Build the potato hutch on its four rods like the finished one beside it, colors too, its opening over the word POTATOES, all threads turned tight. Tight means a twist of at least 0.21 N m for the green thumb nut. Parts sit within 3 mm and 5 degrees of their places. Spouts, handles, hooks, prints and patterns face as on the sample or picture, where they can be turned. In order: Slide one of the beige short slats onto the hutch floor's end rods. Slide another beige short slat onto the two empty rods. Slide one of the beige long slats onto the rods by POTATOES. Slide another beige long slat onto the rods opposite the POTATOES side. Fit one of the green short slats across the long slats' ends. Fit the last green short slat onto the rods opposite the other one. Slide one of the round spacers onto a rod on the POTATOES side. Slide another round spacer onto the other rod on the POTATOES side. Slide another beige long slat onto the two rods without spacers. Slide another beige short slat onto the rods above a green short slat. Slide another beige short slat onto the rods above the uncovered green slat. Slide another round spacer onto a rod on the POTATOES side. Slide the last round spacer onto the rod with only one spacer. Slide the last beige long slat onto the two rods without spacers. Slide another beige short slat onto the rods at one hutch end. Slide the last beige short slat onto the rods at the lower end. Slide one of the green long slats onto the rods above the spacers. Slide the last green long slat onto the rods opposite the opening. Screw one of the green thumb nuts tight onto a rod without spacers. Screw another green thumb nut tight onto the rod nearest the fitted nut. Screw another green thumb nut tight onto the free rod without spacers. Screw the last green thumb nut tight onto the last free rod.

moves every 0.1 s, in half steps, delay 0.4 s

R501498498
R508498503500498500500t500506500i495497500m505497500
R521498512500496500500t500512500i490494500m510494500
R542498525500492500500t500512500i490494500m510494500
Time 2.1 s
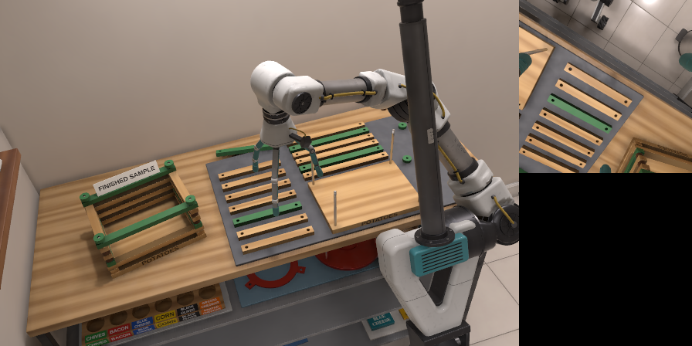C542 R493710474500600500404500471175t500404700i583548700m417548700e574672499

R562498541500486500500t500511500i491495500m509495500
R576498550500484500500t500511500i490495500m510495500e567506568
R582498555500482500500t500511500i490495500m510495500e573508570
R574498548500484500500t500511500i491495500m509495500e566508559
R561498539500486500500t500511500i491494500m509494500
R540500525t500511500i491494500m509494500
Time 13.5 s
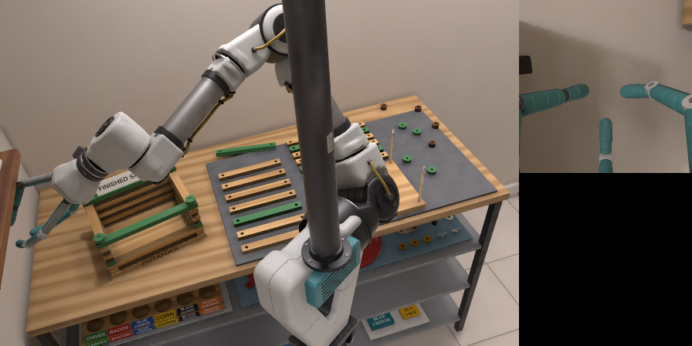C542 R366667411419557485558572462041t500472701i523513700m478513699e495611475

R599498563490508499500t500506500e604510573
R603500579483514507500t500511500e613526587
R599502592479516512500t500511500e615542594
R588502599476518513500
R578500604476518513500t500503500
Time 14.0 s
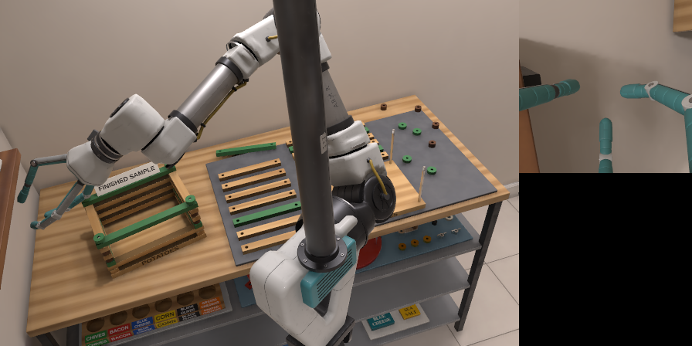C542 R375663419419557486557571459048t500461700i523513700m478513699e504611483

R567500609476520513500
R557500614476520513500
R550498617476520513500
R542498621476520515500e598594558
R537496622478520515500
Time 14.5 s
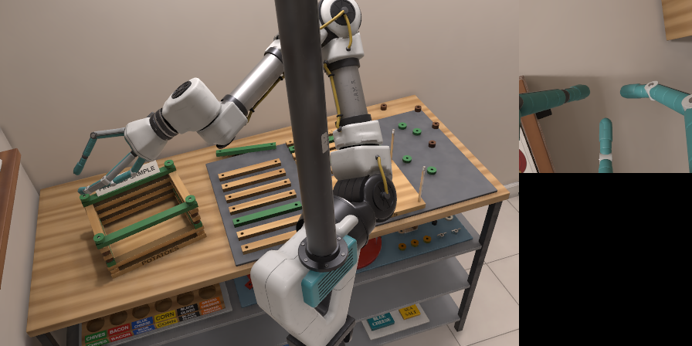C542 R394663440413548488545567441040t500473700i523513700m478513699e527620502

R530496623478520515500
R527496622478518515500
R523496625476518515500
R521494626476520515500
R518492628476520515500
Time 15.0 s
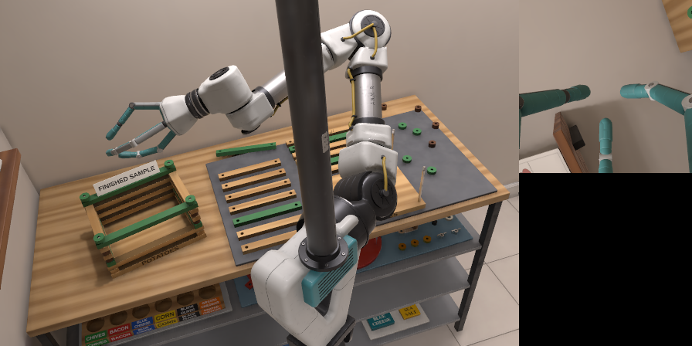C542 R403662467407537493529559425039t500474700i523513700m478513699e547638516

R514492628478520515500
R510494627478520515500e545556503
R508494626478520515500
R506492625478520515500
R506492621478520513500
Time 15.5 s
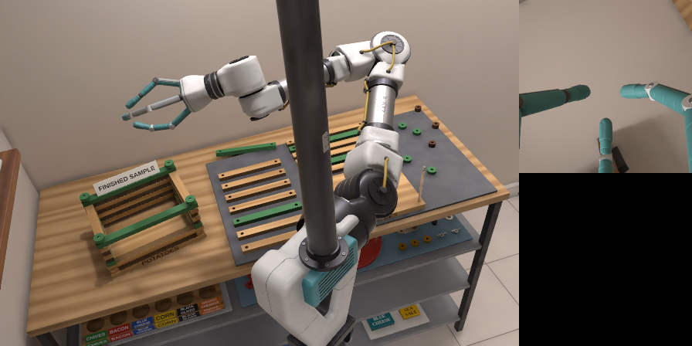C542 R407661494403526501512547412039t500474700i523513700m478513699e561656522

R504492614478518513500
R503492599481516512500
R502492579486514510500
R500494555489510507500
R500494530
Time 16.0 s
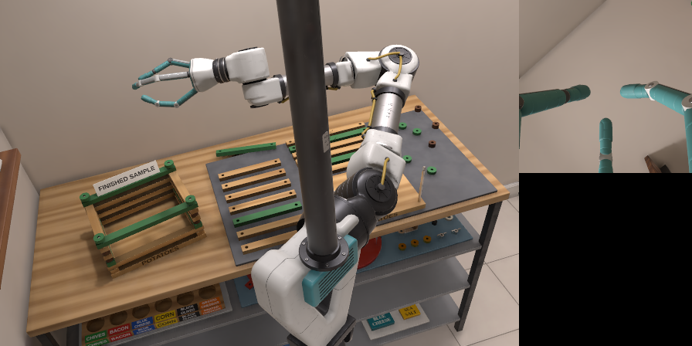C542 R409659522402517511495532405039t500474700i523513700m478513699e568666522

hold
hold
hold
hold
R498494495
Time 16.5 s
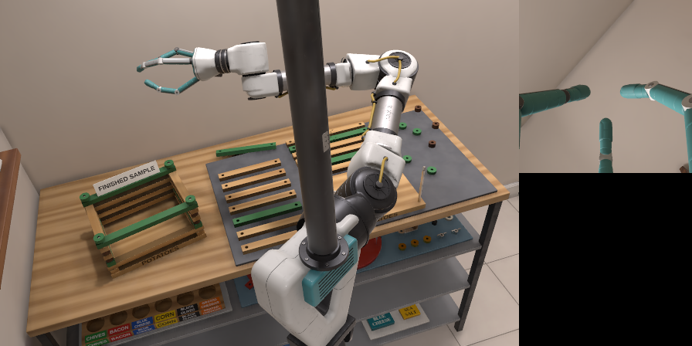C542 R409658537402513517486522403039t500474700i523513700m478513699e568670523

R497486490501498504500
R493472483503494510500
R493458472503488516500e500504500
R493442461503482520500e498500499
R493432449505476523500e500500500
R494428432506470524500e495506502
R498432416508464524500e495508502
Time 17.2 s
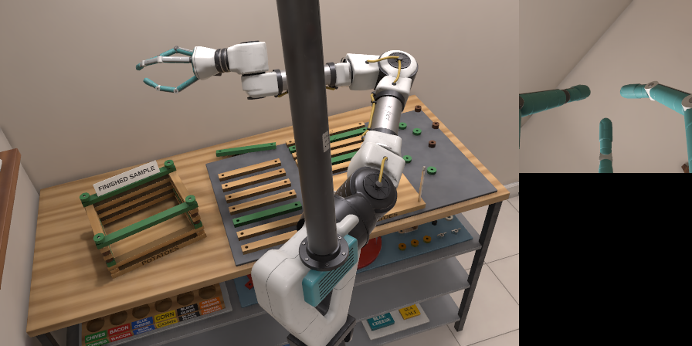C542 R409656536402511516487522403039t500474700i523513700m478513699e568671523

R505440402510458520500
R512462390512450513500
R519488381515446505500e491520507
R528516380517444493500e489518507
R535556385520444480500e487522508
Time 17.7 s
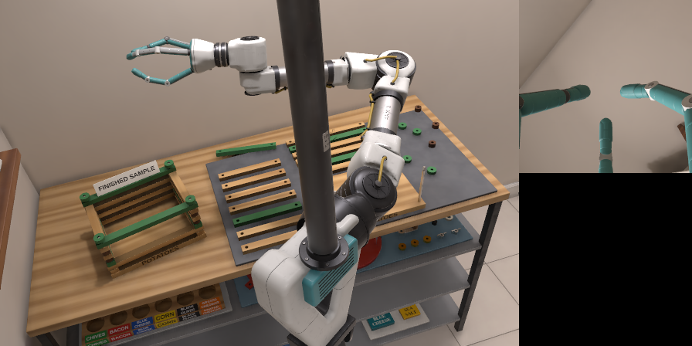C542 R407642525400494499500524403039t500474700i523513700m478513699e567670524

R540594400523446466500e487520508
R545630421526452452500e488520509
R552660449528462438500e485518507
R560678481532472427500e484518509
R567682515535484419500e482512509
